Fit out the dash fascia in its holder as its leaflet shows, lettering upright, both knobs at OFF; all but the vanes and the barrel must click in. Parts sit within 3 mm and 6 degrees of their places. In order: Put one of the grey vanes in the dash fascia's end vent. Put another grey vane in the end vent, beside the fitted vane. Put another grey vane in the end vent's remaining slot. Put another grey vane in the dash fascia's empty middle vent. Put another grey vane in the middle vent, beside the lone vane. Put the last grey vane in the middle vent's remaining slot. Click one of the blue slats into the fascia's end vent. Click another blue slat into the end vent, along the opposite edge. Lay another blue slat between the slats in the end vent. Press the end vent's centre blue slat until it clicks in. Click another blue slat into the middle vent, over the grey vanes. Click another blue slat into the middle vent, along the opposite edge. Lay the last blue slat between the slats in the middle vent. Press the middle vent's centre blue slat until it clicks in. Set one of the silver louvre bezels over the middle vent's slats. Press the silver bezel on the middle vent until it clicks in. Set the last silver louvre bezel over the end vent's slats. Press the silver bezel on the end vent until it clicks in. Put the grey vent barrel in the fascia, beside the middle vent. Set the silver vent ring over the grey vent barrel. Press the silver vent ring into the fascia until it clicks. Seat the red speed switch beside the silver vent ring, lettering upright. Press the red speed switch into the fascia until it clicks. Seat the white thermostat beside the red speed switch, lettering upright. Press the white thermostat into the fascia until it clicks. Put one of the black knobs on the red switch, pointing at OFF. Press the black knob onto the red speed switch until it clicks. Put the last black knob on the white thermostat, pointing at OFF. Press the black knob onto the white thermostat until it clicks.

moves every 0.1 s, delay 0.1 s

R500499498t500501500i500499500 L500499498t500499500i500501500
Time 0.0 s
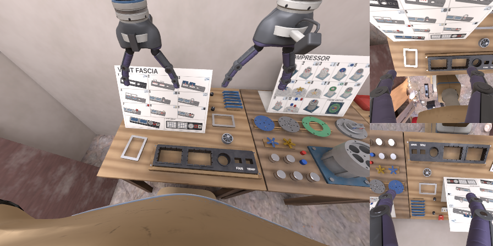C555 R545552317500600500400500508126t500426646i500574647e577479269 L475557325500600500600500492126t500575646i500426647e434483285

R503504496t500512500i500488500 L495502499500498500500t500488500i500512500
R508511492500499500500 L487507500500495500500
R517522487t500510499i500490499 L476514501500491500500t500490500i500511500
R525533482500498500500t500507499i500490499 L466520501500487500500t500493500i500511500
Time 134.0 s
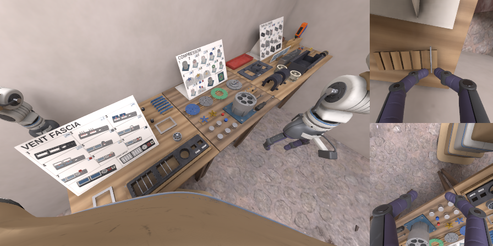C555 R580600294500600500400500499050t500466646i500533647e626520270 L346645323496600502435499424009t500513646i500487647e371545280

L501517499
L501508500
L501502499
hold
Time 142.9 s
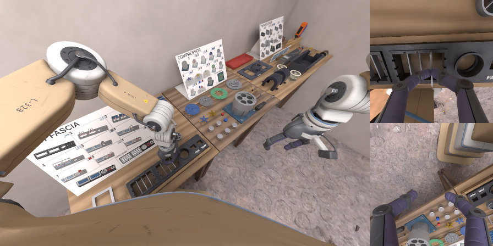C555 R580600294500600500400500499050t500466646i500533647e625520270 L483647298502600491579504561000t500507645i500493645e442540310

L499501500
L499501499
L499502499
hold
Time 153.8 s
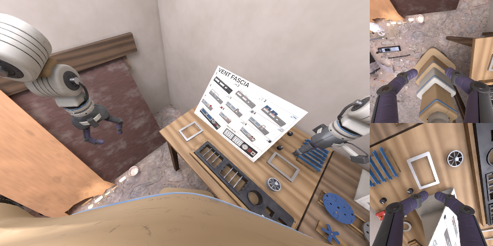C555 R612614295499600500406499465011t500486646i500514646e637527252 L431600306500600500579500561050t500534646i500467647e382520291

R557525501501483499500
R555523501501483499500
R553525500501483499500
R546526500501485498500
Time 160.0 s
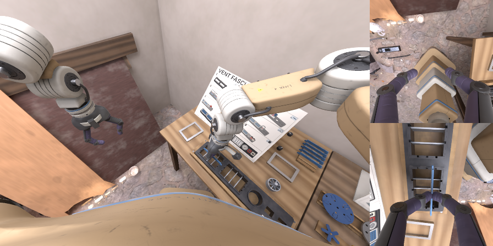C555 R529633300501600499425501434000t500494645i500508645e575538299 L431601306500600500579500561050t500534646i500467647e383521291

R501507499
hold
hold
hold
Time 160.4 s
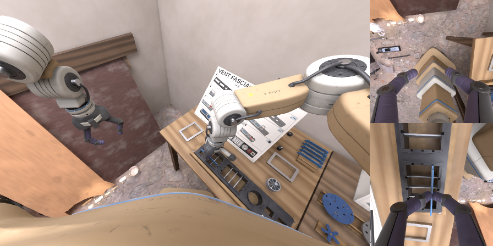C555 R528636300501600500425500434000t500494645i500508645e573541299 L431601306500600500579500561050t500534646i500467647e383521291

hold
hold
R502499499
R503500498
hold
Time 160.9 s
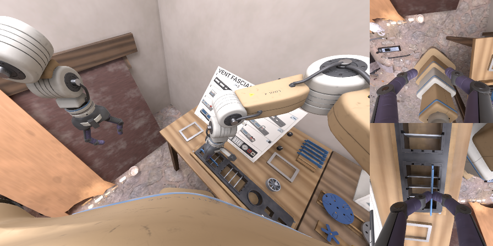C555 R528636300501600500425501434000t500494645i500508645e574541299 L431601306500600500579500561050t500534646i500467647e383521291

hold
hold
R501500500498500503500
R501501500496500506500
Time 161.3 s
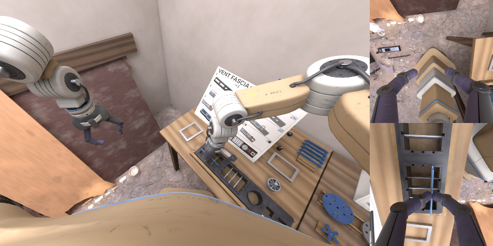C555 R528636300501600500425500434000t500494645i500508645e574541299 L431601306500600500579500561050t500534646i500467647e383521291

R502501500496500505500
R501501499
R500501499
R500501499
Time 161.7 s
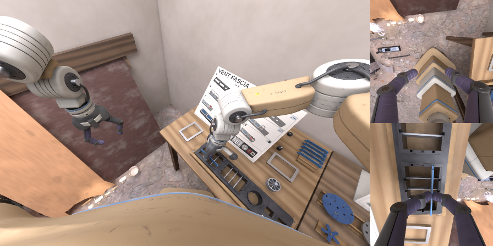C555 R528637300495600495425493434000t500494645i500508645e578542299 L431601306500600500579500561050t500534646i500467647e382521290

R501501499
R501500498
hold
hold
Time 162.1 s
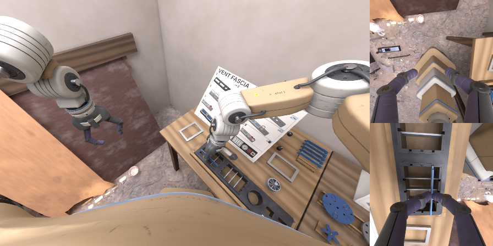C555 R528638300495600495425493434000t500494645i500508645e578543299 L431601306500600500579500561050t500534646i500467647e383521291

R501503499t500517491i500475486
R501507499t500522487i500468479
R501508499t500523486i500467477
R501507499i500466477
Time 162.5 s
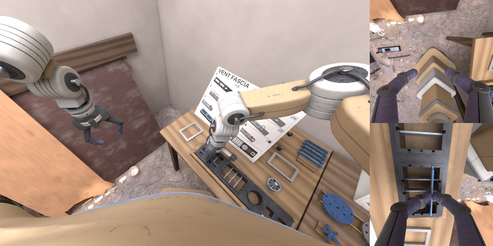C555 R528640300495600495425493434000t500495645i500507645e578544299 L431601306500600500579500561050t500534646i500467647e383521291

hold
Rt500522487i500467478
R501500499
R501496498
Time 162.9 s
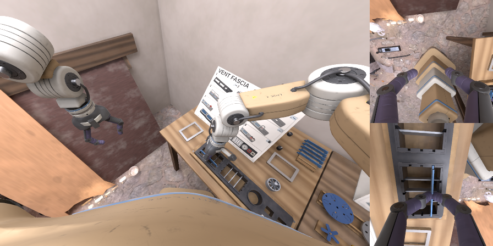C555 R528640300495600495425493434000t500495644i500507645e578545299 L431601306500600500579500561050t500534646i500467647e383521291

R501496498
hold
hold
Rt500512494i500482491
Rt500501500i500499500
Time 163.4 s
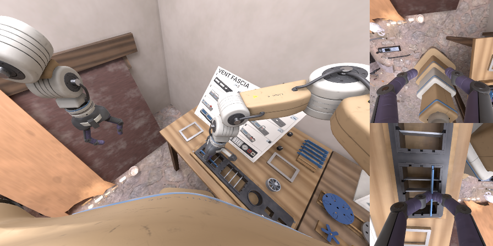C555 R528640300495600495425493434000t500494645i500507645e578544299 L431601305500600500579500561050t500534646i500467647e383521290

Rt500498500i500502500
Rt500498499i500502499
Rt500499499i500501499
hold
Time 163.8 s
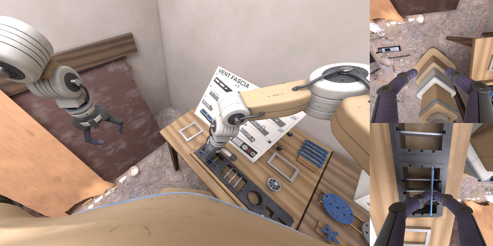C555 R528639300495600495425493434002t500491645i500510645e578544299 L431601306500600500579500561050t500534646i500467647e383521290

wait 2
Rt500498500i500502500
hold
Rt500496500
Rt500496501i500502501
hold
Rt500498501i500502501
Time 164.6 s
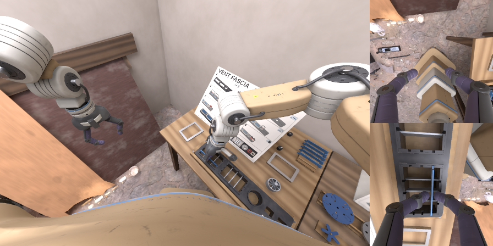C555 R528639300495600495425493434008t500487645i500512645e578544299 L431601306500600500579500561050t500534646i500467647e383521291

hold
hold
R502489499502500499500t500499500
R506479496504500497500e496482502
R521475488504501496500
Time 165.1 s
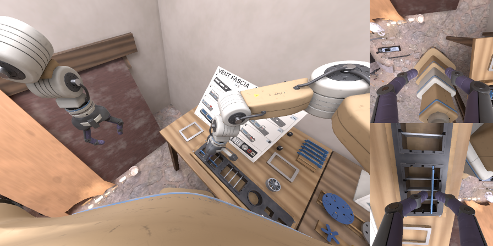C555 R529637300496600497425495434012t500485646i500514646e578543299 L431601306500600500579500561050t500534646i500467647e383521290

R538478479502503497500
R550482475501504499500
R555485474500504499500
R558488476
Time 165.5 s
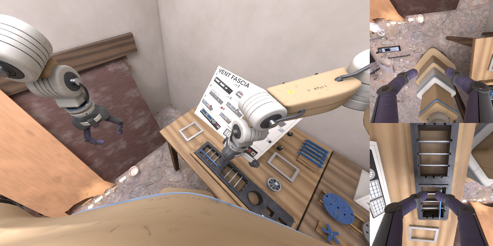C555 R544628292499600501422500437012t500485646i500514646e589535297 L431601306500600500579500561050t500534646i500467647e383520291

R559491482499502500500e557490471
R560496492499501500500e560494463
R561499501
R562502506499499499500
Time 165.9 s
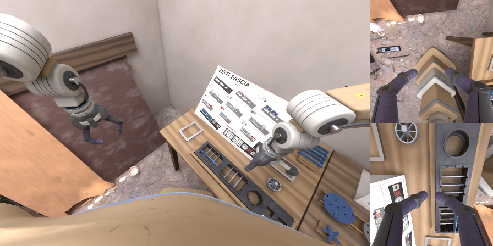C555 R568625287499600501421500439012t500485646i500514646e612531285 L431600306500600500579500561050t500534646i500467647e382520290

R562503508500498499500
R562503509500498499500
R562502509
R562502509500498499500e519501465
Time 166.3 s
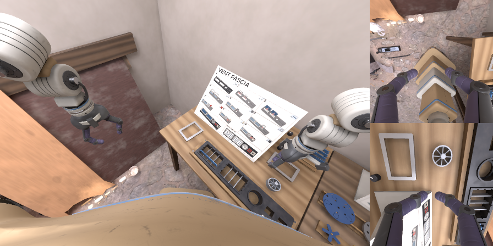C555 R594627291499600500422499438012t500485646i500514646e631533265 L431600306500600500579500561050t500534646i500467647e382520290

R561503509
R561503509501498499500
R560503509
R560502509501498499500
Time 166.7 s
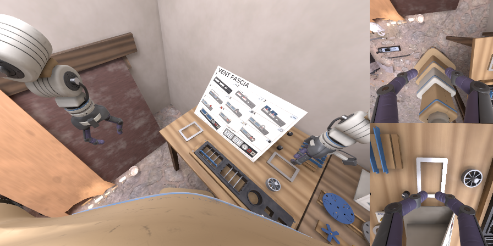C555 R619629295499600500423499436012t500485646i500514646e638535252 L431601306500600500579500561050t500534646i500467647e382520291

R560502510
R558504509500498498500
R553507509
R537517507
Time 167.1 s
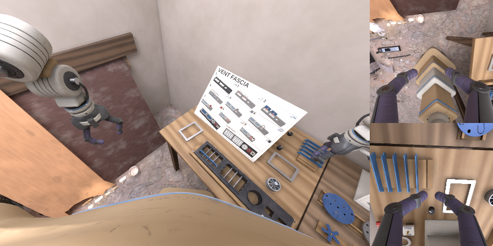C555 R644631298499600499425499434012t500485646i500514646e638536250 L431601306500600500579500561050t500534646i500467647e382520291

R519524504501499499500
R505522502
R500516501
R498507500
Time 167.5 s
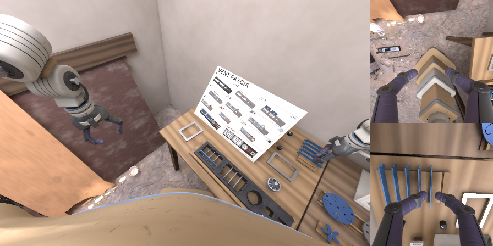C555 R652640300499600500425499433012t500485646i500514646e636540256 L431601306500600500579500561050t500534646i500467647e382520290

hold
hold
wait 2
R498498500
R497498501
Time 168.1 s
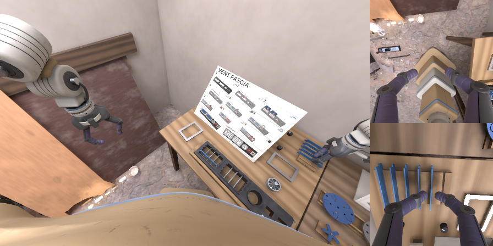C555 R652641300500600500425500433012t500485646i500514646e636541256 L431601306500600500579500561050t500534646i500467647e382520291

hold
R498498499
hold
hold
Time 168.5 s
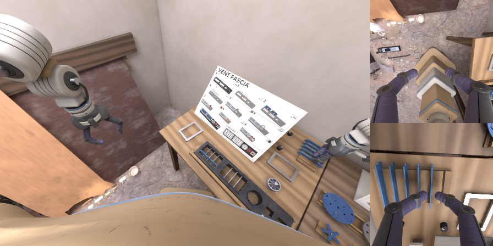C555 R651641300500600500425500433012t500485646i500514646e636541257 L431601306500600500579500561050t500534646i500467647e382520291

R499503499
R499508498
R499509498
R499507499
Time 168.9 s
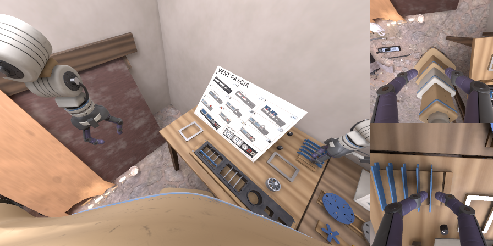C555 R651644300500600500425500433012t500485646i500514646e635542257 L431601306500600500579500561050t500534646i500467647e382520291

R499503499
hold
hold
Rt500504500i500496500
hold
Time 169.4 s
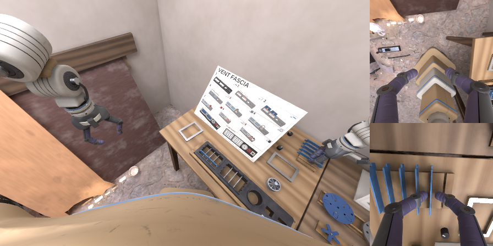C555 R651646300500600500425500433012t500485646i500514646e635544258 L431601306500600500579500561050t500534646i500467647e382520291

Rt500504500i500496500
Rt500504500i500496500
Rt500504500i500496500
Rt500504500i500496500
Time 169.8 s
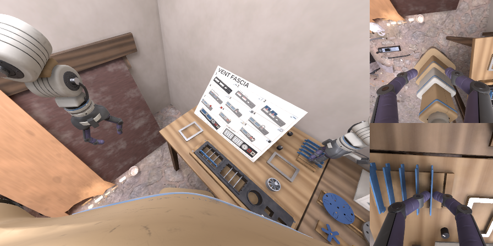C555 R651646300500600500425500433002t500491646i500509646e635544258 L431601306500600500579500561050t500534646i500467647e382520291

Rt500501500i500499500
Rt500506497i500490495
Rt500511494i500482490
Rt500515492i500477487
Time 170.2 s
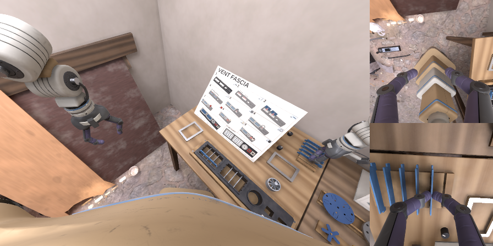C555 R651646300500600500425500433000t500492646i500508646e635544258 L431601306500600500579500561050t500534646i500467647e382520291

R498497499
R498489499
R498479499
R493465497
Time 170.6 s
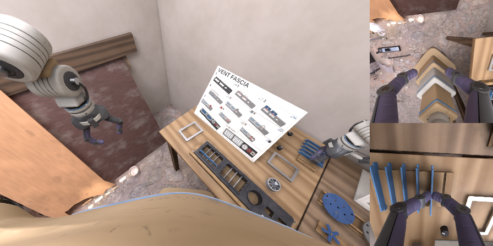C555 R651643300500600500425500433000t500493645i500507646e635543257 L431601306500600500579500561050t500534646i500467647e382520290

R485458494
R468464490500501500500
R452474486499502500500
R443483485
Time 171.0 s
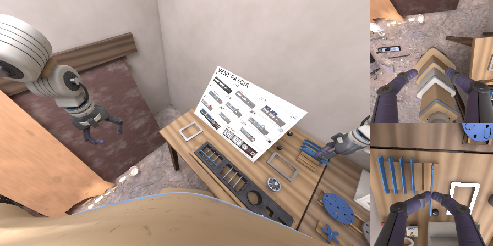C555 R642629298500600501425501434000t500493645i500507646e638537249 L431601306500600500579500561050t500534646i500467647e382520291

R440486484499501500500
R440487484499502501500e498494504
R440487484
R439489486
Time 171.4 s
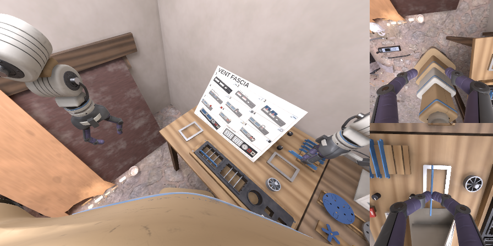C555 R618623292501600501423501436000t500493645i500507646e639535247 L431600306500600500579500561050t500534646i500467647e382520291

R439492490499501501500
R438498499e478487547
R438503507e469487556
R441505512499499501500
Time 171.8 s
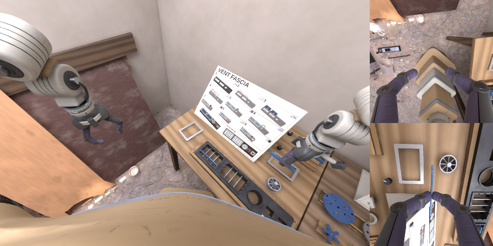C555 R594622290501600501423501436000t500493645i500507646e634532259 L431600306500600500579500561050t500534646i500467647e382520291

R439507514
R439508515500499501500
R440507515
R442507515e448506536
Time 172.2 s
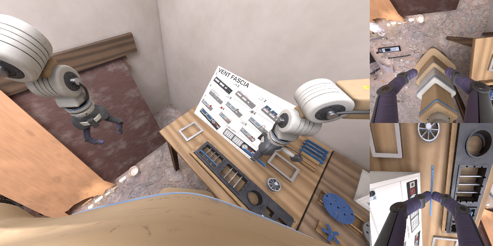C555 R570625296501600500424500436000t500493645i500507646e617531281 L431601306500600500579500561050t500534646i500467647e382520290

R442507515500499501500e446505531
R444507514
R447507513501499501500
R456510511501499501500
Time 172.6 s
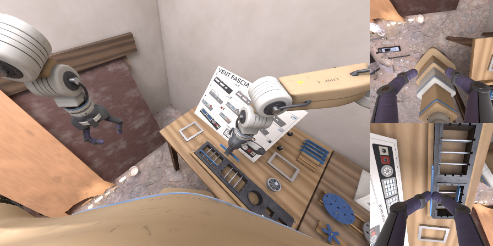C555 R546629303500600499424500435000t500493645i500507646e595533295 L431601306500600500579500561050t500534646i500467647e383520290

R468512508
R483513504
R496512501
R502507499
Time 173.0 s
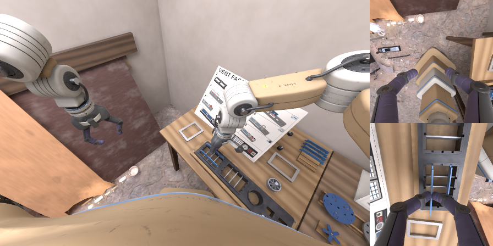C555 R535634306500600499425500434000t500493645i500507646e581538299 L431601305500600500579500561050t500534646i500467647e383520290

hold
hold
hold
hold
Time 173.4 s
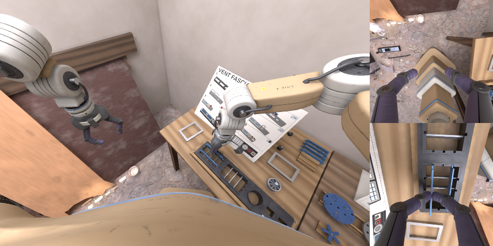C555 R535635306500600500425500434000t500493645i500507646e581540299 L431601306500600500579500561050t500534646i500467647e383520290

hold
R502499498
R503499498
hold
hold
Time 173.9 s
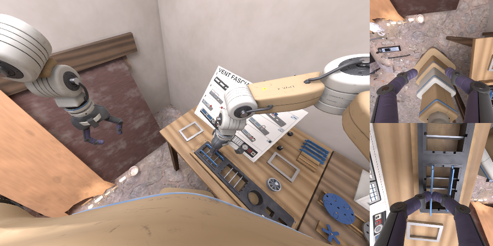C555 R535635306500600500425500434000t500493645i500507646e581540299 L431601306500600500579500561050t500534646i500467647e383520290

hold
R500501499499500501500
R500502499498499503500
R500503498
R501502498
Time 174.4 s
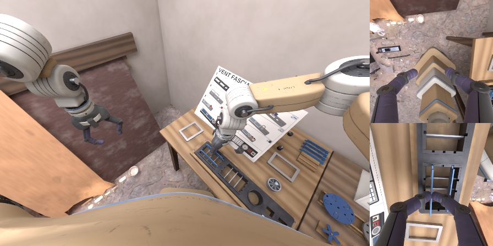C555 R535636306497600498425497434000t500493645i500507646e582541298 L431601306500600500579500561050t500534646i500467647e383520290

R500502498
R500501499
hold
R501499499
